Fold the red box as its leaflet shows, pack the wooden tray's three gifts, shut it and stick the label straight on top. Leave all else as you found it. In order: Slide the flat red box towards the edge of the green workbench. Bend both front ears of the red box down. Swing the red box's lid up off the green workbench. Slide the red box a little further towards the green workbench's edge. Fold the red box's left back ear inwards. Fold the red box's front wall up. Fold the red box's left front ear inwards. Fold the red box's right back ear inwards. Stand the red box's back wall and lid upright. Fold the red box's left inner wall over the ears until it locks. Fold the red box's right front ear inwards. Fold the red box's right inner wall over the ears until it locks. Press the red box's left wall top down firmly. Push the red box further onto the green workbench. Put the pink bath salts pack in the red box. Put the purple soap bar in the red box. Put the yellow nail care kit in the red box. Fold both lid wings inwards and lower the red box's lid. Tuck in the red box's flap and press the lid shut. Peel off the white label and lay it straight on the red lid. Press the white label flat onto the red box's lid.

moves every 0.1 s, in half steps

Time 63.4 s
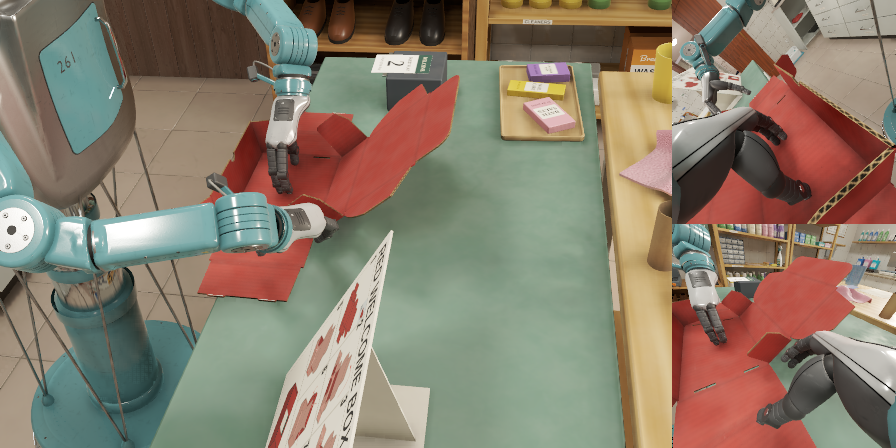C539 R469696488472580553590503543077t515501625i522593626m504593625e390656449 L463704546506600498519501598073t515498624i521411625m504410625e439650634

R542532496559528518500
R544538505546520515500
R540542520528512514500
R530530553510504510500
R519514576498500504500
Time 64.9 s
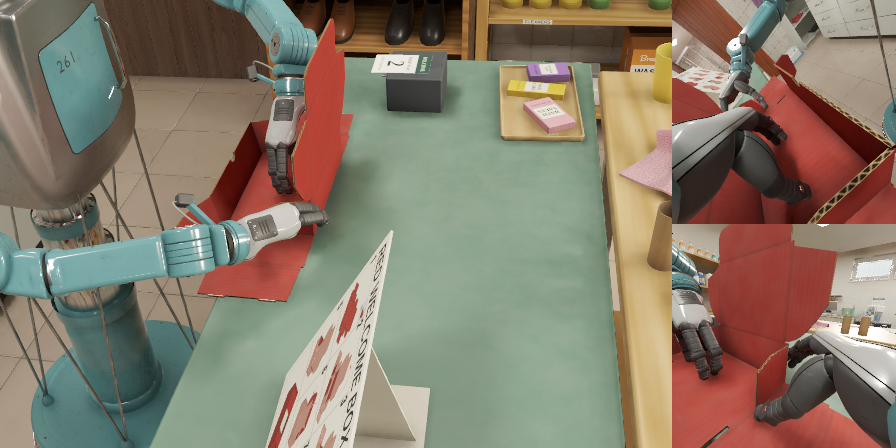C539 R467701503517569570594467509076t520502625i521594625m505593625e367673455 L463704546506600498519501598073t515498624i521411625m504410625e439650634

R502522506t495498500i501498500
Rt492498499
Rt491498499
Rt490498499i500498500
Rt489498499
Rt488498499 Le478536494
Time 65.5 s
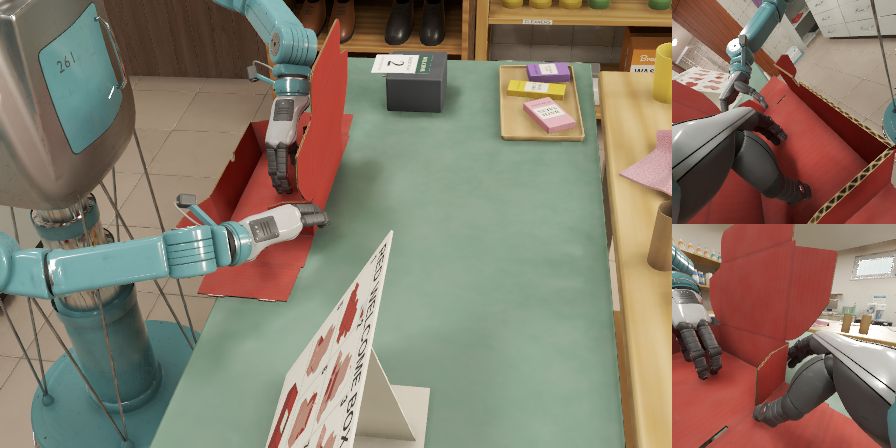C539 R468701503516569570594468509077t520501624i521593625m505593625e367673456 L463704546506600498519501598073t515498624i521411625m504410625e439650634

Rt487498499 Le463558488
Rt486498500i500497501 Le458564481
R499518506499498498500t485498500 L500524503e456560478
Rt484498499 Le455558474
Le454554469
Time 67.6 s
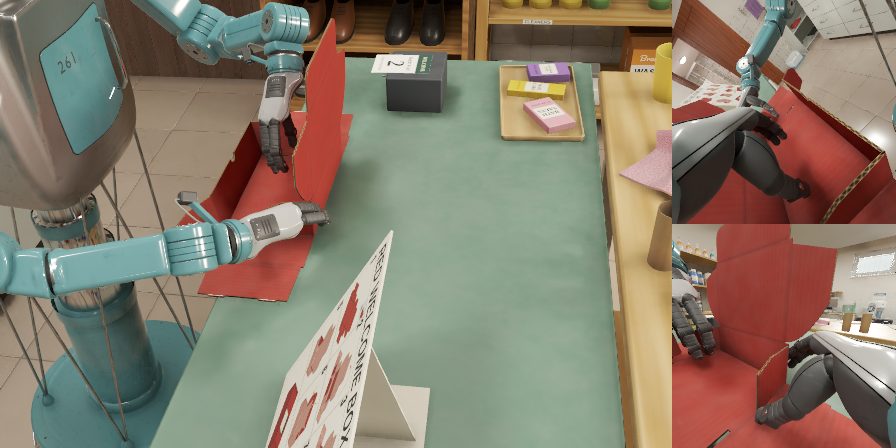C539 R468701504516569571595469509077t517500624i522592626m505593625e368672455 L463692548518598489525507597072t515496625i521410625m504410625e421671625

Ri500499500 L507434562472494456500
Rt477499496 L508448590476472478500
L503474613478454504500e417512586
L492500626480446523500e400510580
Rt477499496 L472530626491462522500e394498582
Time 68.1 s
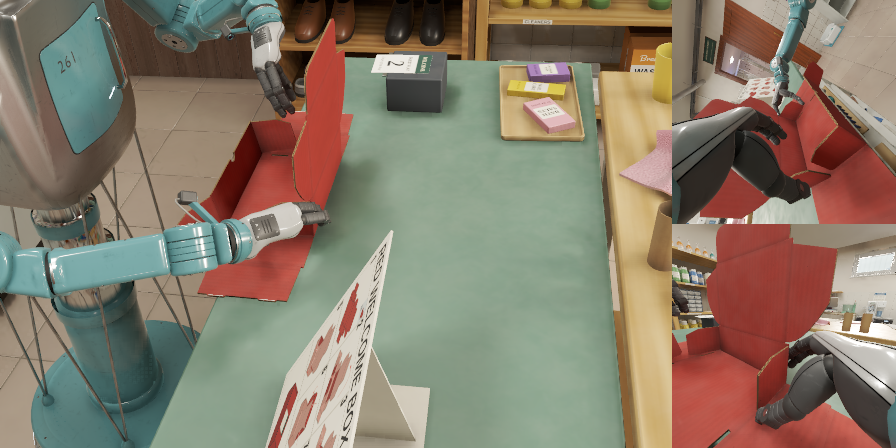C539 R468701504515569571595470509077t516501624i521593626m505593625e368672455 L464681572536590477500525597073t515497624i521409625m504409625e402675648

L455554617503488508500e396482584
Rt476499496 L442572599516516488500e397470580
Ri500499499 L437584585527534470500e399460572
L444594582526532455500e385458554
Rt476500496 L458602584517520447500e371462532
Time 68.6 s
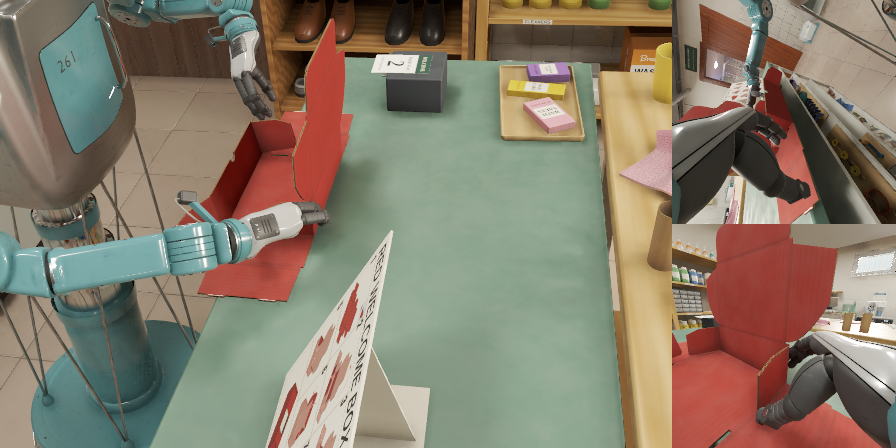C539 R468701504515569571595470509077t516501624i521593625m505593625e368672455 L450699598548586483514511598073t515497624i521409625m504409625e374667667

L471600587512506446500e374468510
L482592586508496451500e396480488
Ri501499501 L511566557506494468500e457502483
L545536516504496489500e520522487
Rt477500496 L557512489
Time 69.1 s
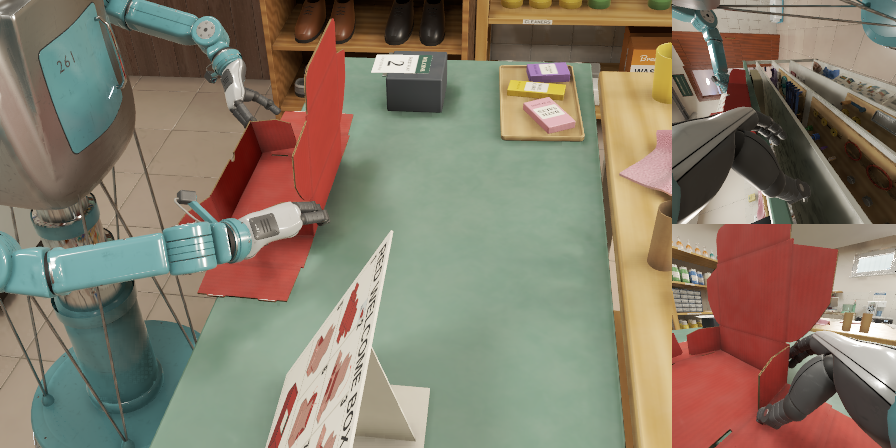C539 R467701504515569571595470509077t515501624i521594625m505593625e368672455 L450717614574566488516500599073t515497624i521409625m504409625e357665666

L548500481
Rt478500496i500498500 L528498487
L512498493
Rt478501497
Ri500498501
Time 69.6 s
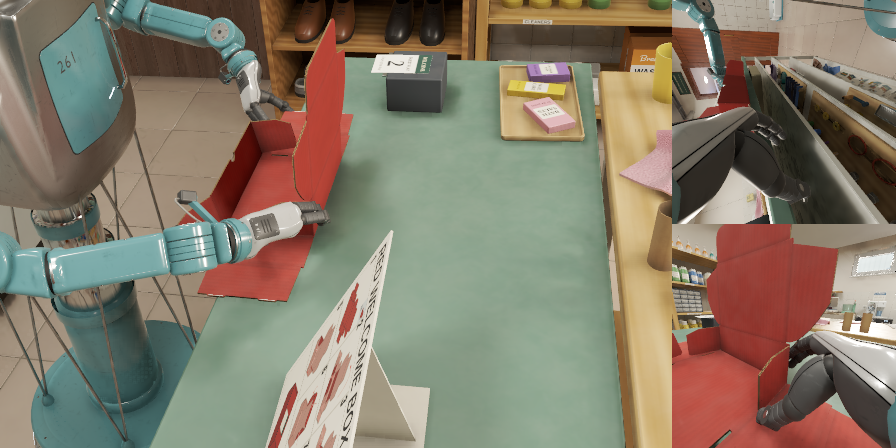C539 R467701504515569571595470509077t516501624i521593625m505593625e367672455 L457717612574566489516500599073t515497624i521409625m504409625e363667665

hold
Rt479502497 L501496502
Ri500497500 L503478508
L506458511
L509442506496504501500
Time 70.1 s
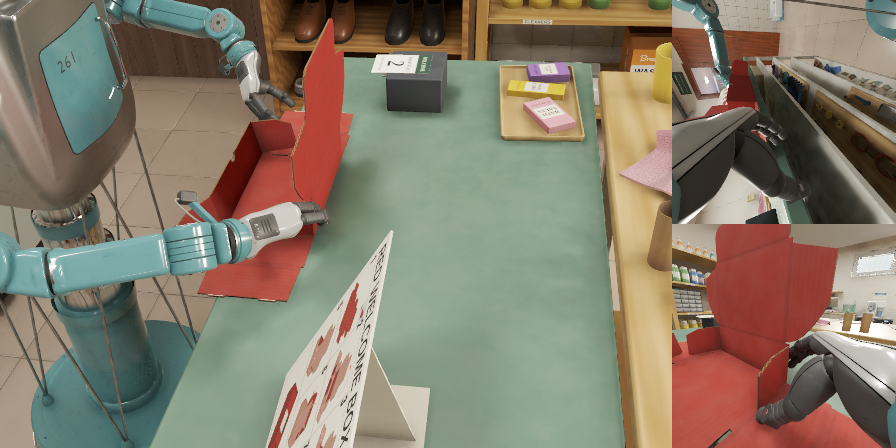C539 R467701504515569571595470509077t516501624i521593625m505593625e367672455 L457711614574567488516500599073t515497624i521409625m504409625e363665667

L511434502490512503500
L514430495481520504500
Ri500498500 L516432488478526507500
Rt479501497 L513434478478526507500
L511438469478524511500
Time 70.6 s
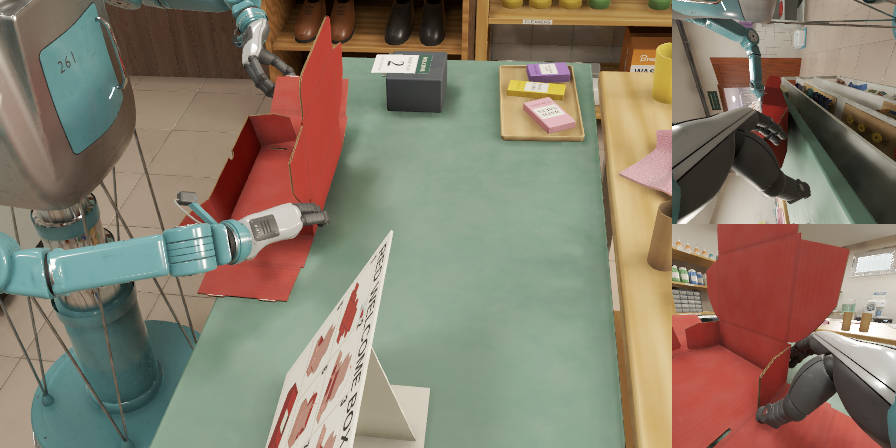C539 R467701504515568571595470509076t517502624i521592625m505593625e367672455 L459693609565566463534517592073t515497624i521409625m505409625e371661673

L511444459480520517500m499501501
L511450452483518520500
L509456446484516522500
Rt479501498 L508462441485516526500m499499500
L509472436484514532500
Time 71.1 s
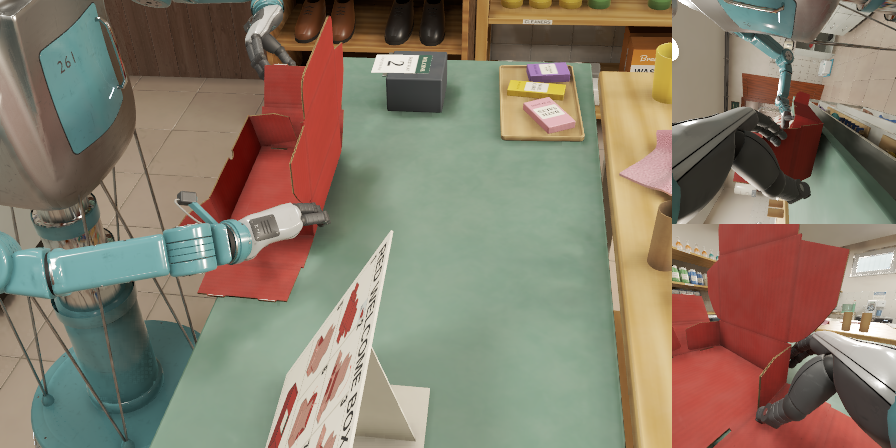C539 R467701504515569571595470509076t517502624i521593625m505593625e367672455 L460681595544570444542539582072t515497624i521409625m504411626e387661672

Ri501498501 L509480433485512536500
Rt479500497 L507488432487510540500m500498499
L506494438491510542500
Rt480500497 L502504443493506543500
Rt480500497 L497514447494504545500m500498500
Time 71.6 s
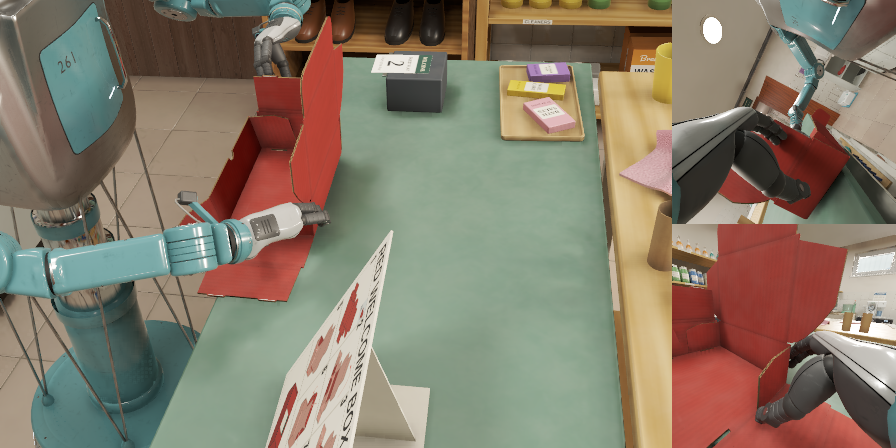C539 R468701504515569571595470509076t517501625i521593626m505593625e368672455 L459679579511575435530560574073t515497624i521410625m504409625e403665662

Rt480500497i500498500 L491522449495502546500m501500500
L488530451497500540500m500501500
Rt480499497 L490536460498500521500i501499500
L494536472501500504500
L498522484i501498500
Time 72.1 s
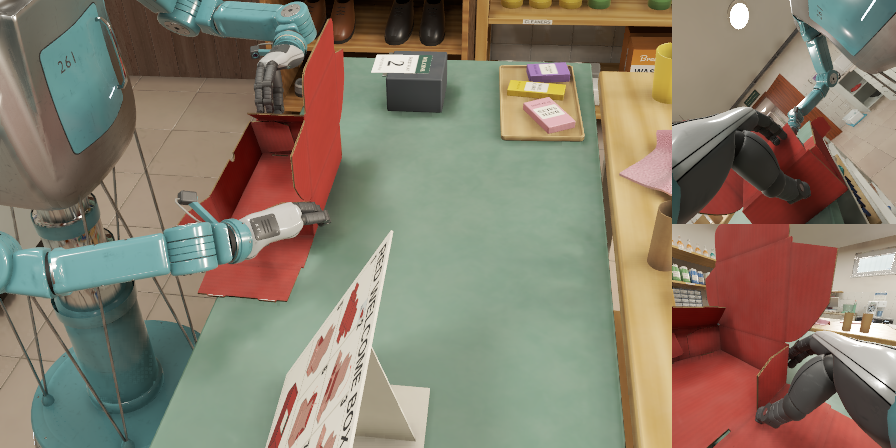C539 R468701504515569571595470509076t517501624i521592626m505593625e368672455 L456686569494574433516567572073t515497624i521410625m504409625e406670653

Rt481499497 L501510494
hold
hold
Ri500499499 L501504484512498496500t500497500i500502500m500502500
Rt481499498 L498504471524498495500t500494500i500506500m500505500
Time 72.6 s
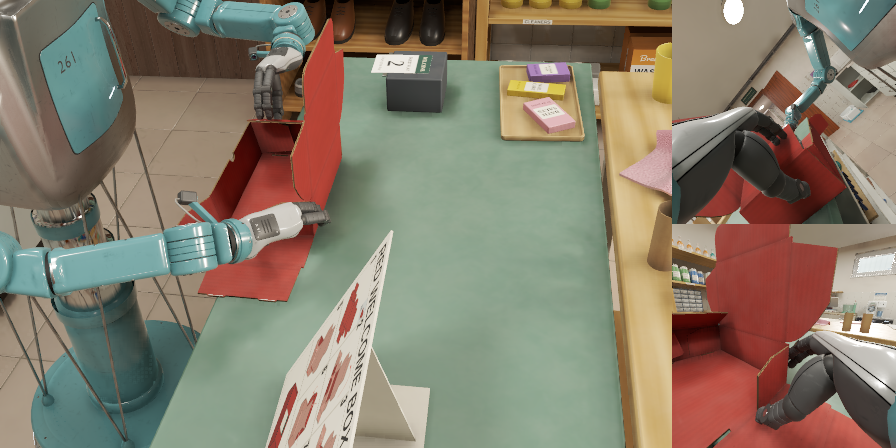C539 R468701504515569571595470509076t516501624i521592625m505593625e368672455 L456687567496577437517563576070t515495624i521410625m504411625e406670653

L498506471534498495500t500494500m500505500
L500508477541498494500t500494500i500506500m500505500
L501512482542496493500t500495500i500506500m500505500
Ri500499501 L502514486542496493500t500495500i500506500m500505500
L502516489542496493500t500496500i500506500m500505500
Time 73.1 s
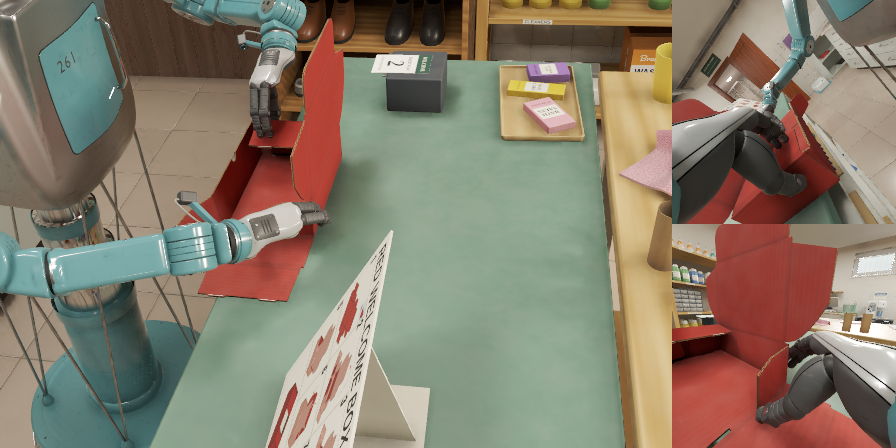C539 R467701504515569571595470509076t517502625i521593625m505593625e368672455 L455690563502595468517531594053t515487624i521419625m504418625e415664653

Rt482498497 L502520493542498493500t500496500i500505500m500505500
L504524495539498495500t500496500i500501500m500501500
L505526496535498496500t500496500i500499500m500498500
L503526498529498495500t500496500
L503526500522498496500t500497500
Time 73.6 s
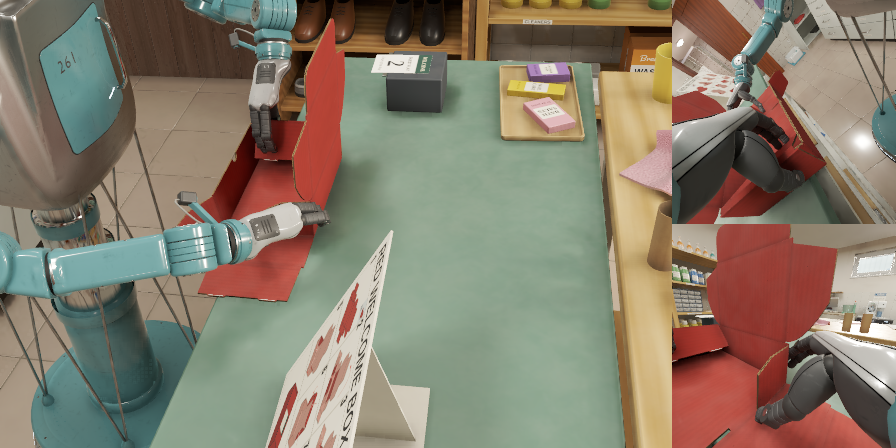C539 R468701504515569571595469509077t517501624i521593625m505593625e368672455 L456696564507600499516500599047t515481624i521420625m504419625e423661647

L502524503518498497500t500496500
L502522503516498498500
L504520505512500499500t500497500
Rt482499498 L504518505t500497500
L502514506
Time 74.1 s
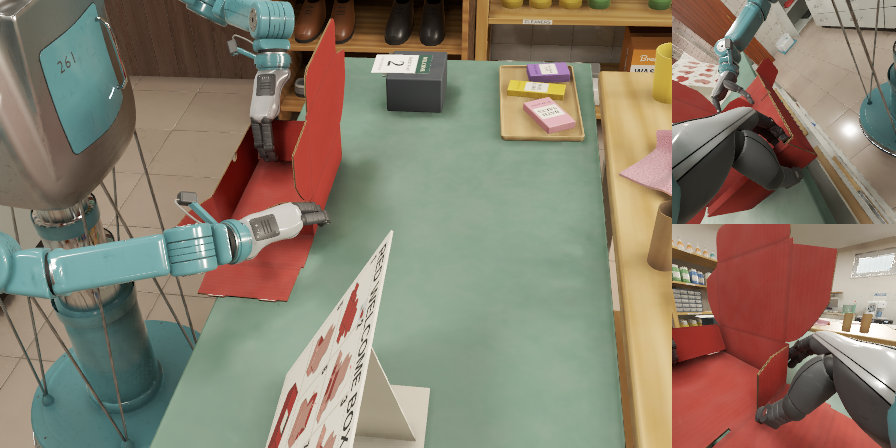C539 R468701504515569571595469509077t517501624i521593625m505593625e368672455 L456700565508599508515491598043t516477624i521419625m504419625e425661645

L503510508497500500500t500497500
Rt482500498 L504506509493500500500i500501500
L504502509490500503500t499497500i500501500
L503500510485502504500i500501500m500500501
L504498512482502503500t500498500i500501500
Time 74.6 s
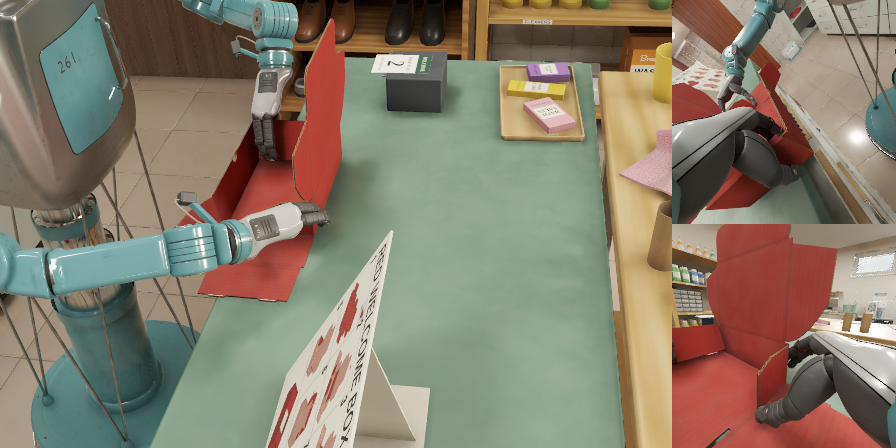C539 R468701504515569571595469509076t517501624i521593625m505593625e368672455 L456701567507600499516500599041t515473624i521418625m504417626e422662649

L504498509482502503500t500498500
Rt481499497 L504498509484500502500t500498500i500501500
Ri500498500 L504500509484500502500t500498500m500501499
Rt481499498 L504500509486502501500t500498500i500501500
L506500508487502502500t500498500
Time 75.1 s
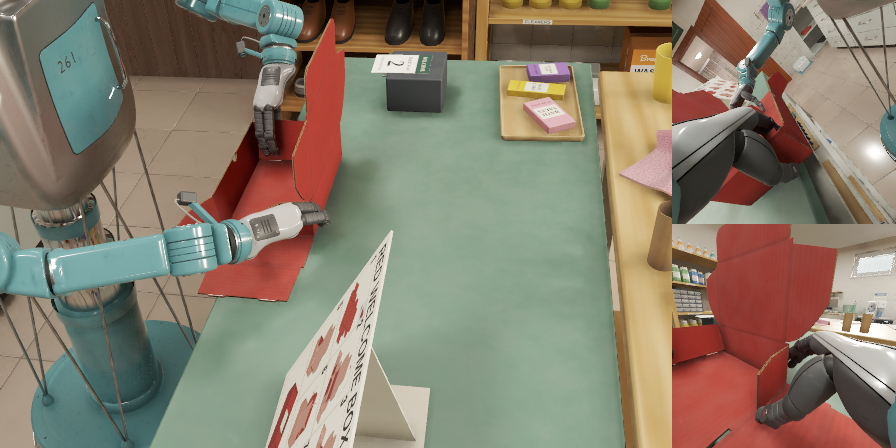C539 R468701504515569571595469509076t517501624i521593625m505593625e368672455 L456700568505599485517514598039t515470624i521416625m504416625e418662653

L506500508490500503500t500498500i500501500m500501500
L505500506491500502500t500498500m501500500
L504500505490500500500i500501500
L504498502488500501500t500499500i500501500
Ri500498501 L504498502490500503500t500499500m499500500
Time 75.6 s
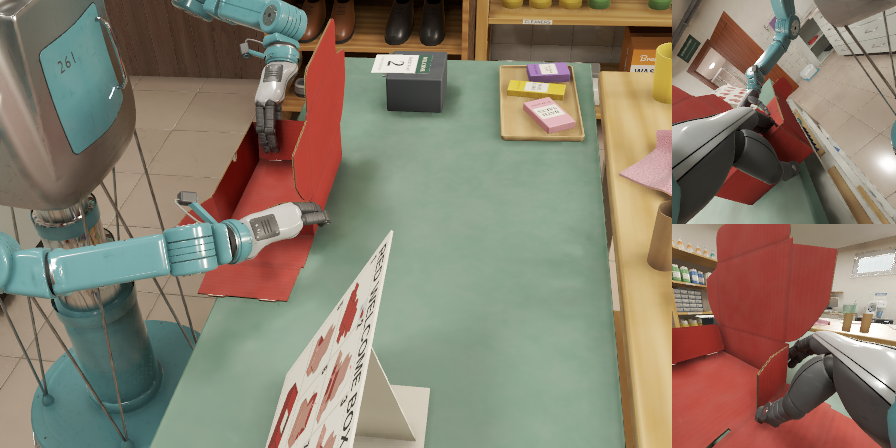C539 R468701504515569571595469509076t517502625i521593625m505593625e368672455 L457700569503597476517523596038t516468624i522415625m505415625e415663655

L503498500491500502500i500501500m499500500
Rt481498497 L504498502491500502500
L502500503491502502500t500500499i499504500m500502499
Ri500498500 L502502503491500502500t501488496i499512500m500506499
L503500500494500502500t502476490i499521498m501511499
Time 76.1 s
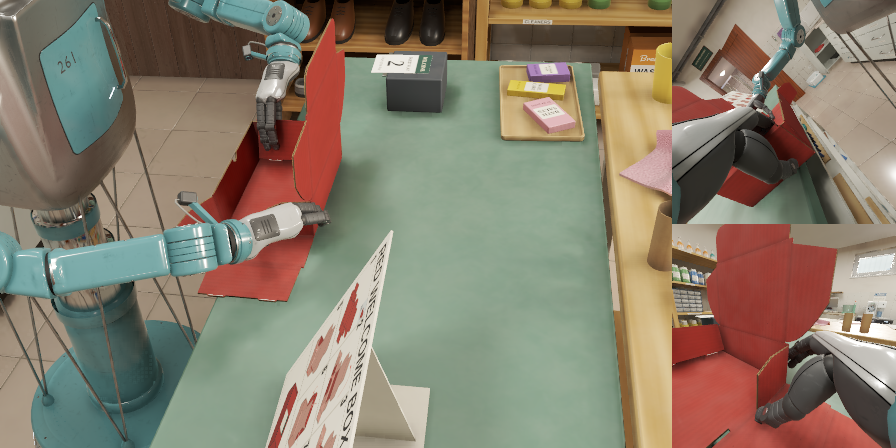C539 R468701504515569571595469509077t517501624i521592626m505593625e368672455 L457700569502595469517530594027t516461622i521419625m504418625e413664656

Rt481498497 L503500500t504470485i499525495m501513498
Lt503480489
Lt503480490i500520495m500508498
Lt502481491
Lt503480490i500519495m500508499
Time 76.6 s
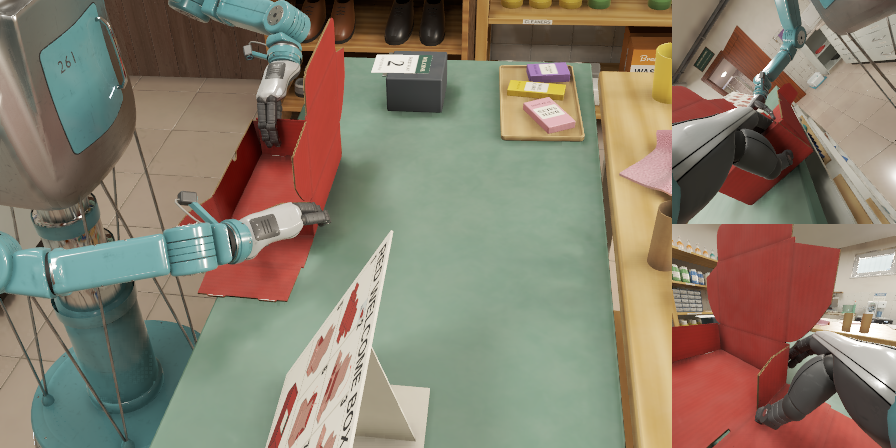C539 R468701504515569571595469509077t517501624i521592626m505593625e368672455 L457700570502595469517531594009t517451619i521429625m505427624e413664656

Rt481499498i501499500 Lt503479489i499520494m500508498
L502500496497500500500t503478488
L502498496493500500500m500508498
L500496497490500503500
L502496499487500502500
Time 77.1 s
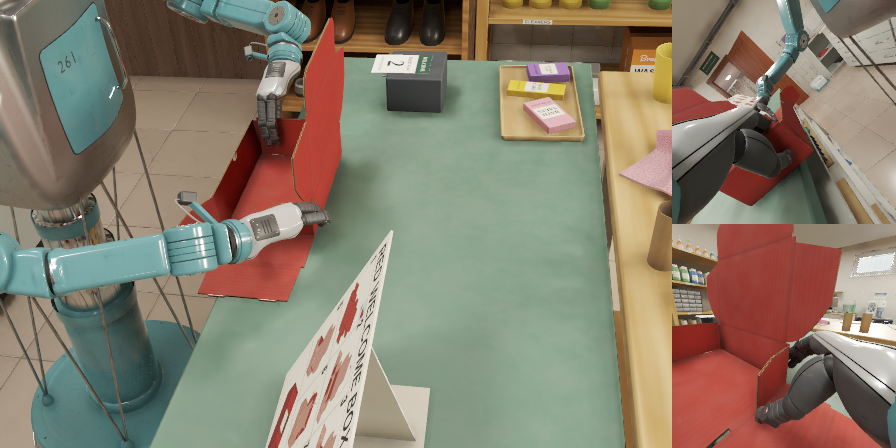C539 R468701503515569571595470509076t517501625i521593626m505593625e368672455 L457699570501593464517535592008t516451619i520429625m504428624e412664656

L503496498488500501500
hold
hold
hold
Rt481498497i500499499 L501500492506500498500t501488495i500510498m500504499e510492500
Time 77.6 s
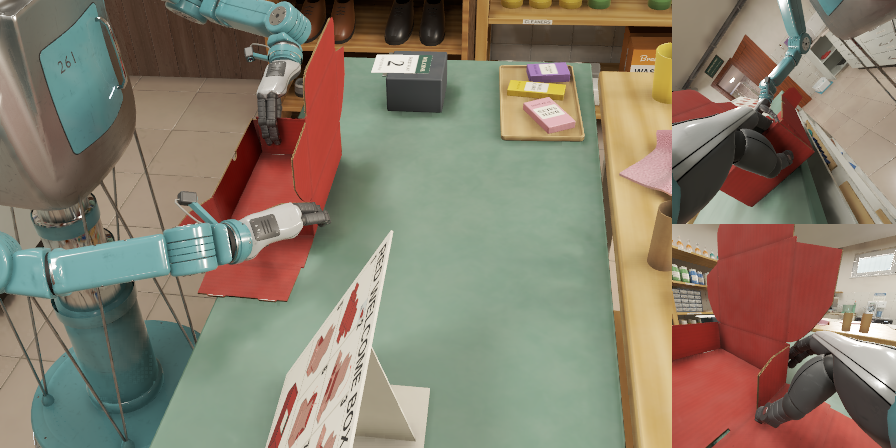C539 R468701503515569571595469509076t517501625i521593625m505593625e368672455 L457699570501593463517536592008t516451620i521429625m504428625e411664657

L499502486516500498500t499500500i499500500m500501500
Ri500499500 L498506481523500498500t500499500i500501500
L498510481526498498500i500501500m500501500
L499512486528498497500
L499518486528498497500
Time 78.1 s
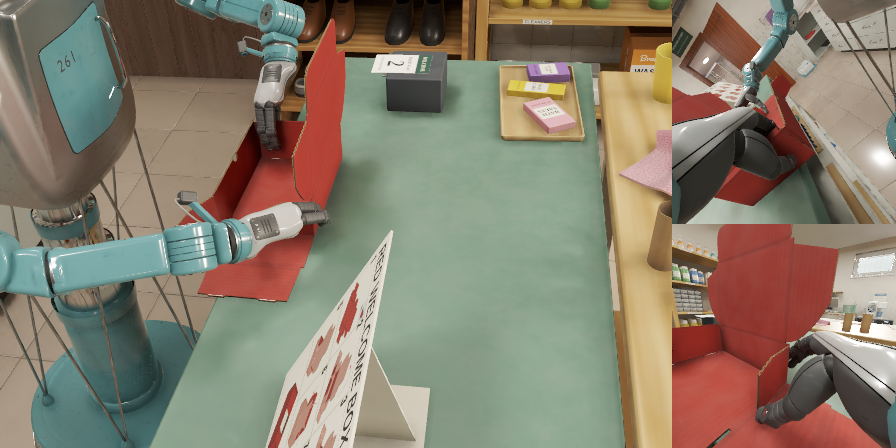C539 R468701504515569571595469509077t517501624i521593625m505593625e368672455 L457700568505599485516514598016t516459623i520428625m504427625e417661654

L500522487528498497500t500491496
L500522490525498496500t501488495
L498516491516500498500t501486494i500502499
Lt501485494m500501499
L498508494501500502500t502484493
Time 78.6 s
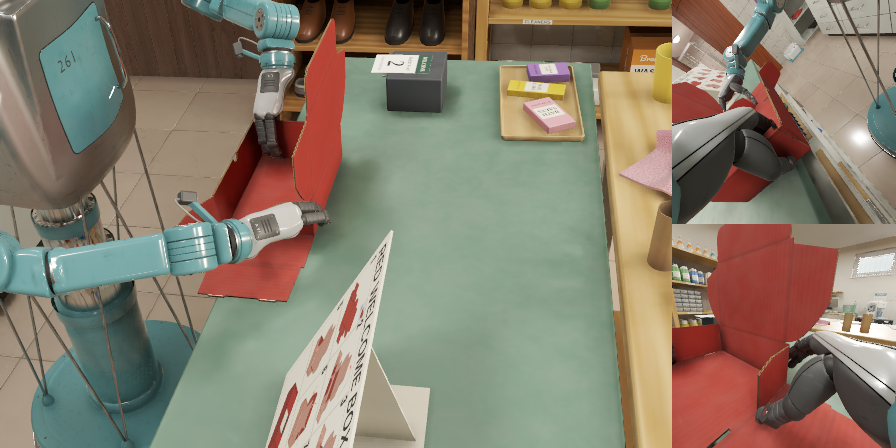C539 R468701504515569571595469509077t517501624i521593625m505593625e368672455 L457702568508600499516500599016t515459622i520429624m504428625e421661651

Ri500498501 Lt500502500i501500500
L500508493t501500500i500503500m500502500
Lt501492497i500508499m500504499
Lt503477490i500515497m500507499
L500506500t505467483i499519495m500511497
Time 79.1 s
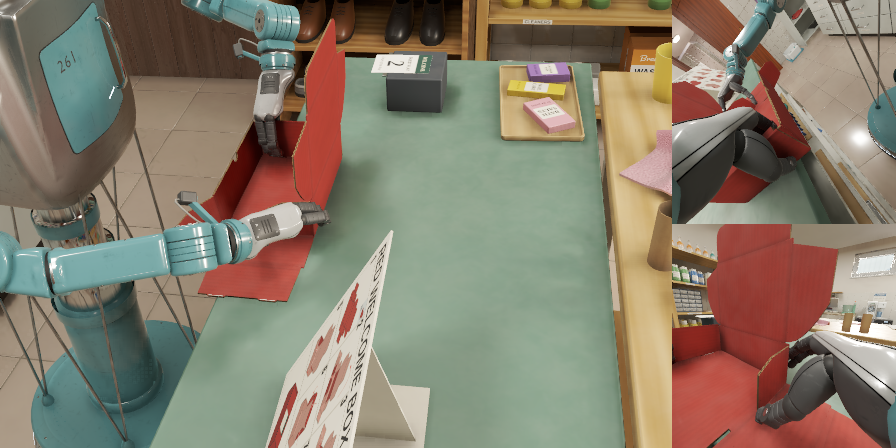C539 R468701504516569571595469509077t516501624i521593626m505593625e368672455 L457703568507600499515500599008t516458622i521437623m504434623e421661650

L500506500t505468483i499515495
Rt482499498 Lt504471484i499513495m500506498
Li500514495
L501504494498500501500
L500504497491500502500m500506498
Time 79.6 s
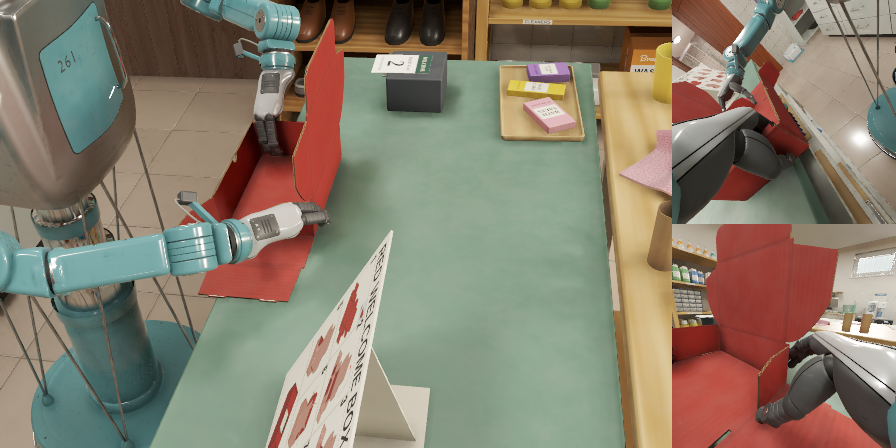C539 R468701503515569571595469509076t516501625i521593626m505593625e368672455 L457703568507600498516501599004t516456621i521438623m504436623e421661651

L500502497485502504500
L502502499481502504500
L502502499478502504500
Rt482498497 L501502502475502504500
Ri501499499 L501502502475502504500
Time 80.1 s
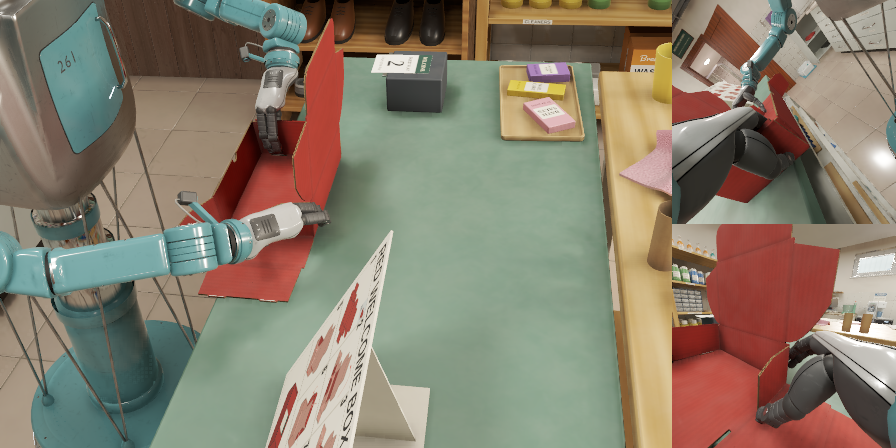C539 R468701503515569571595469509076t516501624i521593626m505593625e368672455 L457702569504598479517520596003t516454621i521436624m504435624e416662655

L500502500478500504500t504474485i499516494m500508497
L502502499482500503500
L502498499487502502500
Rt483498498
Ri500498501
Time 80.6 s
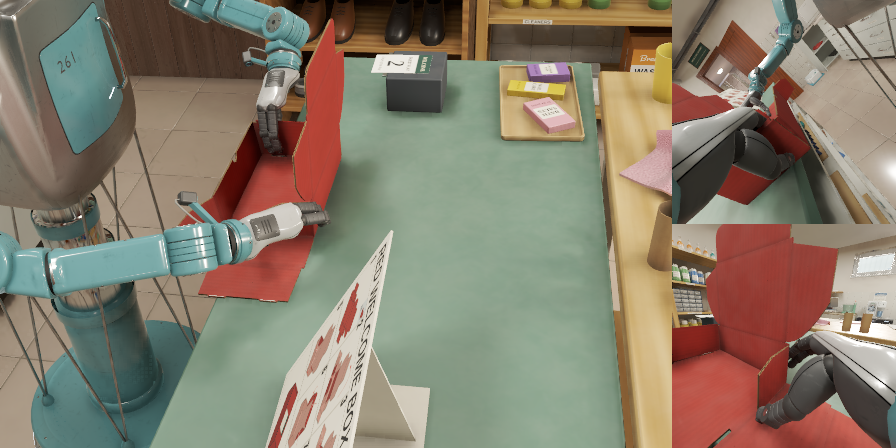C539 R468701503515569571595470509076t517502624i522593625m505593625e368672455 L457703569503596472517528595004t516455621i520437624m504436624e414663656

hold
hold
L502498499500500500500t504474485i500515494m501507496
L500498500513500498500
L500500497523500498500
L499504496530498497500
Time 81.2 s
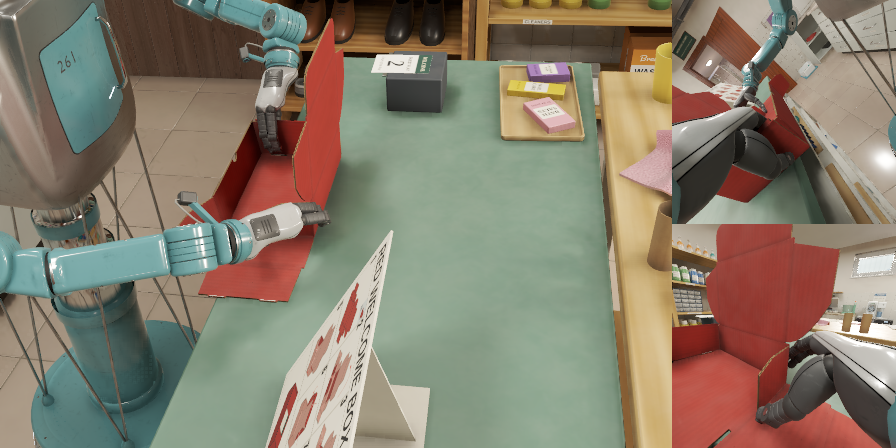C539 R468701503515569571595469509076t517501624i521593625m505593625e368672455 L457702569505598482517517597003t516454621i520436624m505435624e417662655

L501504494534498495500t503474486i500518494m500511496
L501506494534498495500
L500506497525498496500
L502508499
Lt504472484i499516494m500509496
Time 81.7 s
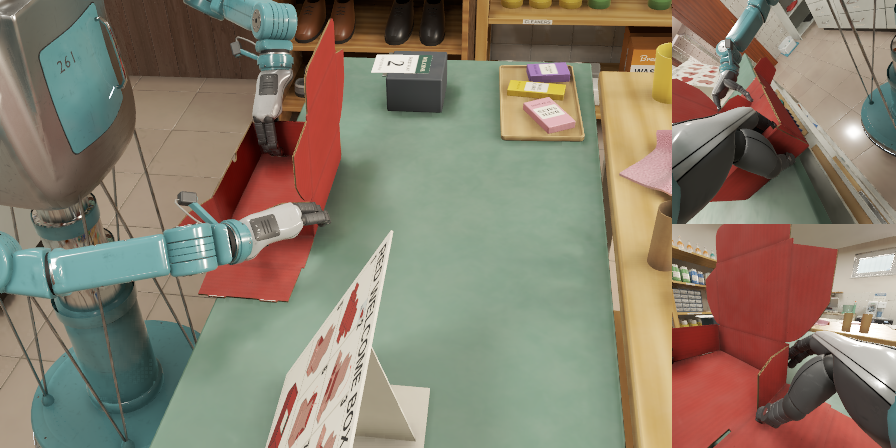C539 R468701503515569571595469509076t517502624i521593625m505593625e368672455 L457702568509600505515494599004t516455622i521438624m504437623e423660650

Ri500498500
Rt483497497
L501508502t502479490i500511497m501506498
Rt483497498i499498501 L502502499t501494497i500503499m500502499
L501496494498500501500t500501500i500499500m500499500
Rt483498498 L501488494498500501500t500501500i500499500m500499500
Ri500498500 L501482494t500501499i500498500m500498500
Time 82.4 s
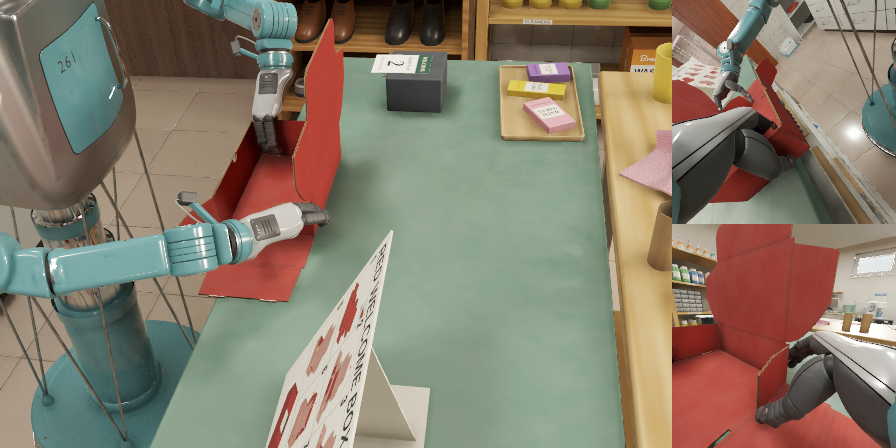C539 R468701503515569571595469509076t517501624i520592626m505593625e368672455 L456701568508600504515495599009t515459623i521436624m504435623e423660649

L501480494t500500499i500498500m500497500
L502476496500498500500t500508500i500493500m500493500
Ri501499500 L503458498501488502500t500515501i500490501m500491501
Rt482498498 L503444498503480500500t500517501i500490501m500491502
Ri501499500 L504444499506472498500t500509501i500493501m500494502
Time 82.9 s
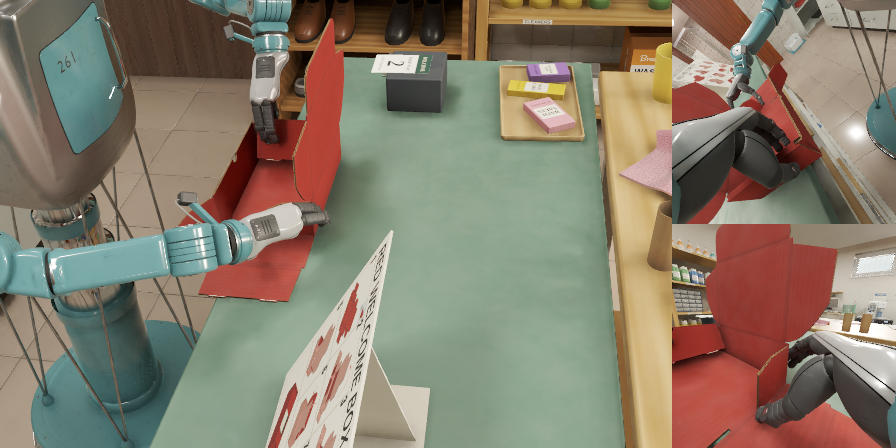C539 R468701503515569571595469509076t517502624i521592626m505593625e368672455 L456691567507600505508494600034t515473623i521424625m504424625e425658649

L506452501508466497500i500498500m500497501
Rt482497497 L507464502508464497500i500503500
L507474502506464495500i500505500
L506482505505464494500i500505500m500504500
L508490507507464492500i500502500m500506500
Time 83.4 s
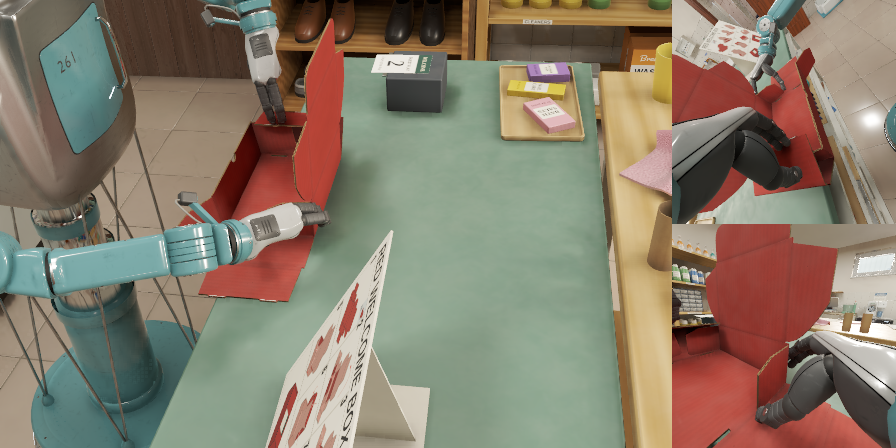C539 R468701503515569571595470509076t517501624i521593625m505593625e368672455 L457682568509599514475489596037t515476624i521426625m504422626e428656649

Rt481497498 L510496510507466490500m500506499
Ri501499500 L511500512507468490500m500505499
L509510508507478492500m500503500
Rt481497497 L506520505504490495500
L504526502
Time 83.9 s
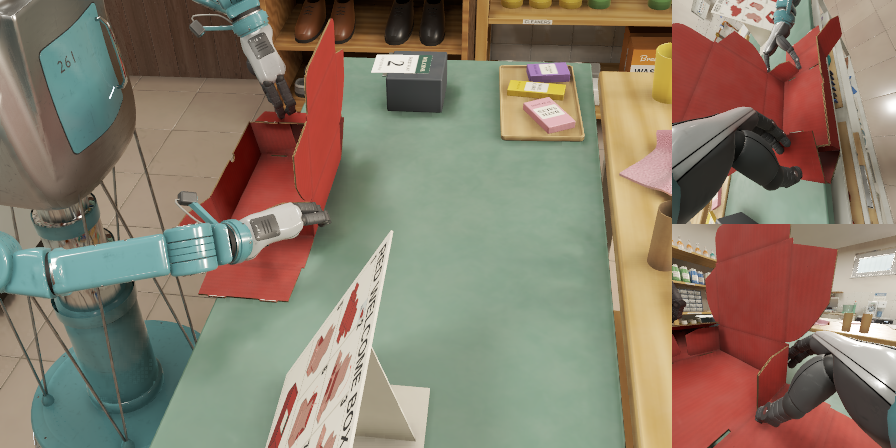C539 R468701503515569571595470509076t517502625i521593625m505593625e368672455 L459683571512597521453487587033t515476624i521428625m504429625e427657647

L501526502m500501500
L500532503502500503500i501497501
Rt482496497 L501536504i501495502
Li502492503
Li502489503
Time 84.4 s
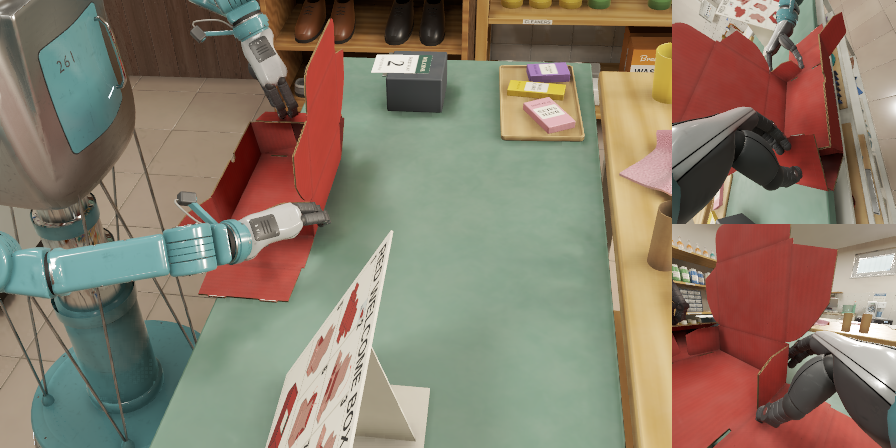C539 R468701503516569571595469509076t517502624i521593625m505593625e368672455 L460684570514597519452490587029t515476624i520435623m504430625e426658648

Rt481495497i500498500 Li503487504
Li503485504
Li503484504
Li503482504
Li503481504
Rt482494496 Li503481503
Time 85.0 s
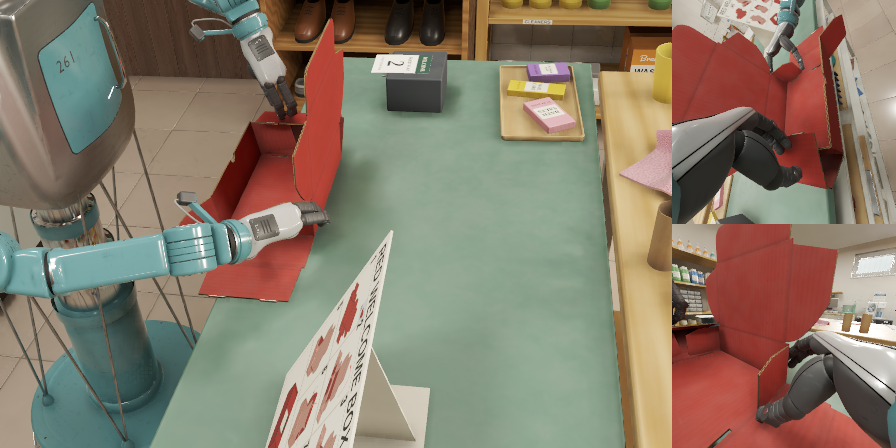C539 R467701503516569571595469509076t516502625i521593625m505593625e368672455 L460683570514597518452491587031t515476624i521431625m504430625e426658648

L499536508i503480503
hold
Rt482495497 L501530504508500504500i502484501
Rt482496497i500498501 L501530504
hold
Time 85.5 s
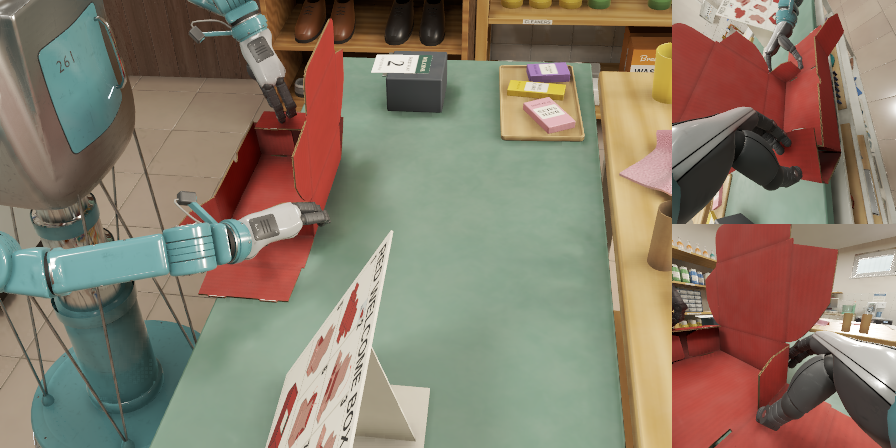C539 R467701504516569571595469509077t516501624i521593625m505593625e368672455 L459684570514597518452491587033t515476624i522427626m504430625e425658649

Rt482497497 L502522506t500505500i501479499m500495500
Rt482498497 L502502503t500511500i501472498m500489500
L501480504506502501500t500515500i501466496m500485500
Rt482499497 L499464506500512493500t500516500i501466493m500484500
Rt482501498i501498500 L494460515495524484500i499494499
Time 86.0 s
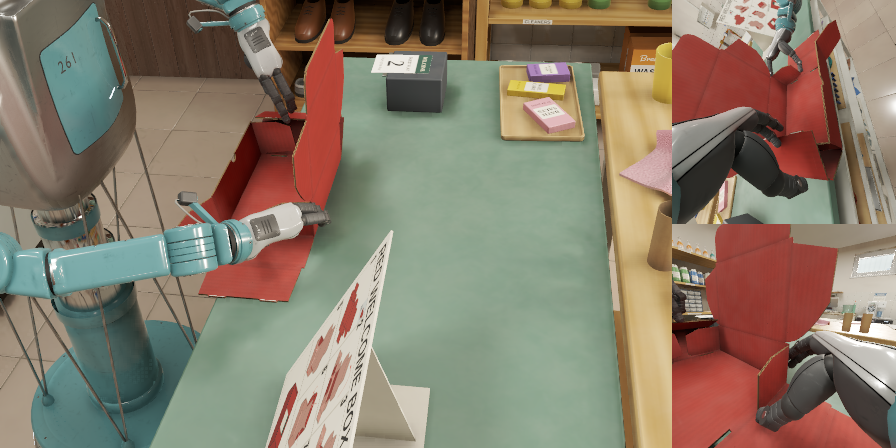C539 R468701504515569571595469509077t516501623i521593626m505593625e367672455 L459679572518597518457491590078t515493624i523389621m504412625e427656649

L491472522490532477500i499513503
Rt482502498 L492486523486536475500i499519504
L495496524485538476500i499513502
Rt481502498 L495502524483540478500
L498504524482538476500
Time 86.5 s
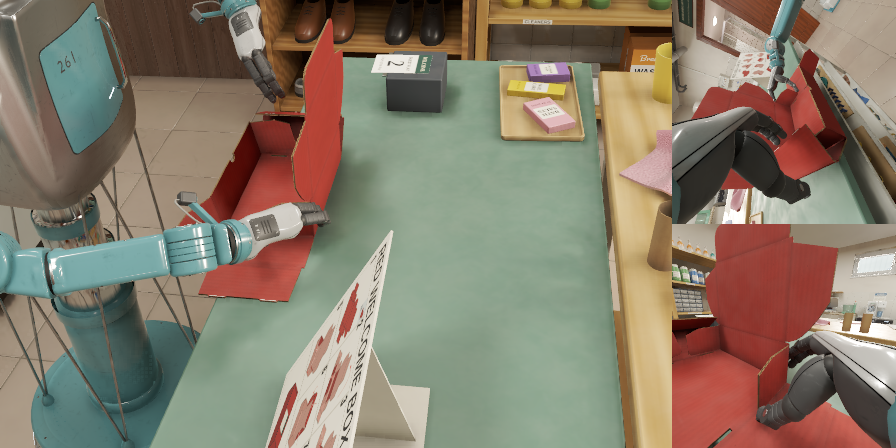C539 R467701503515569571595469509076t516502624i521593625m505593625e367672455 L457676577541591495490510599073t515497624i521408625m504409625e416649668

Rt481503498 L500506523480538477500i500501500
L501510522480538477500
Rt481503498 L503512520480536480500
Rt480502498 L505514516481532482500
L508514517482528483500
